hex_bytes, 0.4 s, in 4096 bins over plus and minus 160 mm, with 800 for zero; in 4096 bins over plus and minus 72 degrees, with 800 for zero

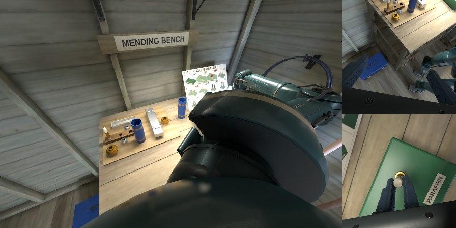R 394 432 597, 17 95 26, 84 0 -55, 15. L -425 232 -102, 23 73 65, 93 2 -36, 110. Base. Head -57 41. Camera 577, 0 66 75, 100 0 0

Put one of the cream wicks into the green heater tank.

7D77FF881800800800EB8800800800800800800000800800800800800
